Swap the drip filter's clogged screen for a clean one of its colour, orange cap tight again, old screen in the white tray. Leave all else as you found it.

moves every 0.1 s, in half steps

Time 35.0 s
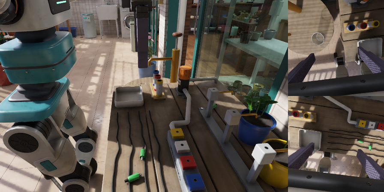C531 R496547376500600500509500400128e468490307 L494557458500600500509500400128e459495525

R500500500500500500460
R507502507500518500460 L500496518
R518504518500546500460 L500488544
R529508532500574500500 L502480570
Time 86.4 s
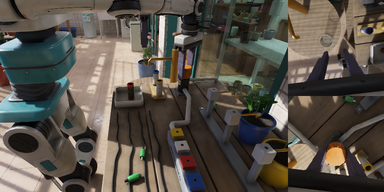C531 R542585427500600500428500430049e486508378 L498564474500600500509500400044e452499534

hold
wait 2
R500500500500550500500
R500500500500598500500
R500500500500616500500
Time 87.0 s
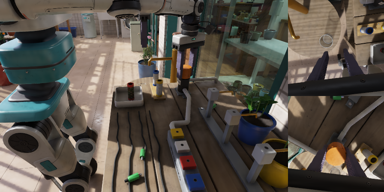C531 R542585427500600500408500460049e486508378 L498564474500600500509500400044e452499534

R500500500500618500500
R500500500500618500500e499492506 Le500498500
R500500500500618500500
R500500500500618500500
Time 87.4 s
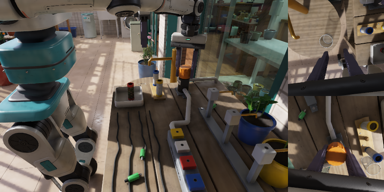C531 R542585427500600500411500546049e485507379 L498564474500600500509500400044e452499534

R502500500500618500500
R502500500500618500500
R502500500500618500500
R502500500500618500500
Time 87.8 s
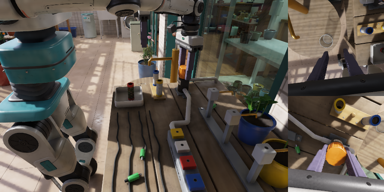C531 R542585427500600500479500598049e485507379 L498564474500600500509500400044e452499534

R502500500500620500500
R502500500500620500500
R502500500500618500500
R502500498500618500500
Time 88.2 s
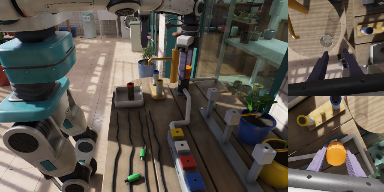C531 R542585427500600500563500577049e485507379 L498564474500600500509500400044e452499534

R502500498500618500500
R502500498500618500500
R502500498500618500500e498492502
R502500498500618500500
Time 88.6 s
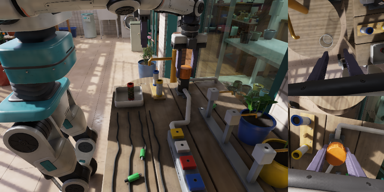C531 R542586427500600500600500500049e485506380 L498564474500600500509500400044e452499534

R502500498500610500513
R500500498498570500500
R500500498500526500500
R498502500500504500500
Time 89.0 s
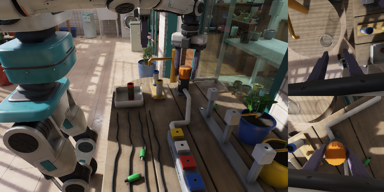C531 R542586427500600500586500449062e485505380 L498564474500600500509500400044e452499534

R500500500500492500500
R500500500500450500500
R500500500500406500500
R500500500500386500500
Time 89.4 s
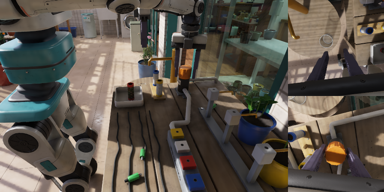C531 R542586427500600500598500483062e485505380 L498564474500600500509500400044e452499534

R498500500500382500500
R500500500500382500500
R500500500500382500500
R500500500500382500500
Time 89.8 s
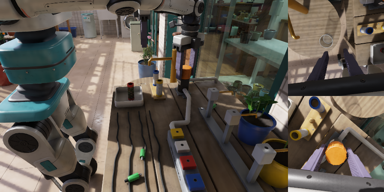C531 R542586427500600500576500565062e485506379 L498564474500600500509500400044e452499534

R500500500500382500500
R500500500500382500500
R500500500500382500500
R502500500500382500500
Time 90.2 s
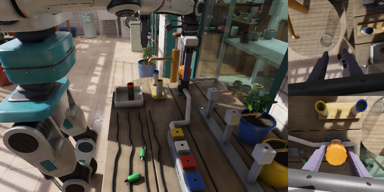C531 R542585427500600500497500600062e485507379 L498564474500600500509500400044e452499534

R500502500500382500500
R500502500500382500500
R500500500500382500500
R500498500500382500500
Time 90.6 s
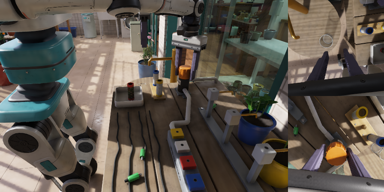C531 R542586427500600500420500561062e485508379 L498564474500600500509500400044e452499534

R500500500500382500500
R500500500500382500500
R500500500500382500500
R500500500500382500500e498496504 Le500498500
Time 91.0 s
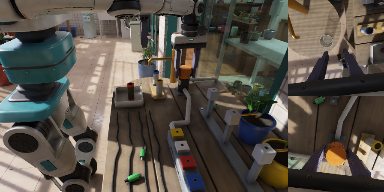C531 R542586427500600500403500476062e486509378 L498564474500600500509500400044e452499534

R500500500500390500476
R500498502500432500500
R500500500500476500500
hold
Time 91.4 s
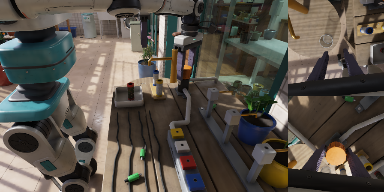C531 R542586427500600500428500431062e485508378 L498564474500600500509500400044e452499534

hold
hold
R500500500500500500500
hold
hold
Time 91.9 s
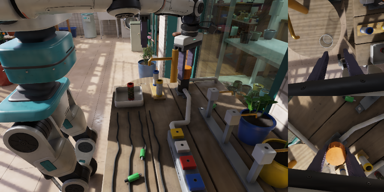C531 R542586427500600500428500431048e485508378 L498564474500600500509500400044e452499534

R500500500500550500500
R500500500500600500500
R500500500500616500500
R500500500500618500500
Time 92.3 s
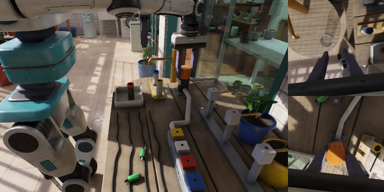C531 R542586427500600500400500492048e485508379 L498564474500600500509500400044e452499534

R500500500500620500500
R500500500500620500500
R500500500500618500500
R500500500500618500500
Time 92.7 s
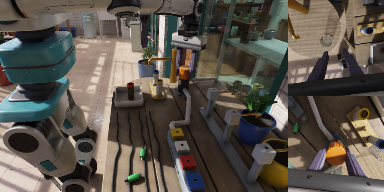C531 R542586427500600500432500573048e485508379 L498564474500600500509500400044e452499534

R502500500500620500500
R502500500500620500500
R502500500500618500500
R502500500500618500500
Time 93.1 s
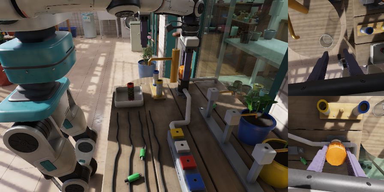C531 R542586427500600500514500599048e485508380 L498564474500600500509500400044e452499534

R502500500500620500500
R502500500500620500500
R502500500500618498500e498490502
R502500498500618498500
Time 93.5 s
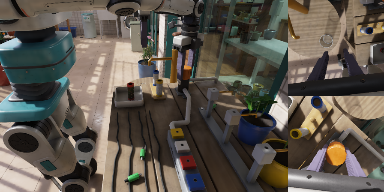C531 R542586427500600500586500551048e485506380 L498564474500600500509500400044e452499534

R502500498500620500500
R502500498500616500500
R502500498500592500500
R502500498498568500500
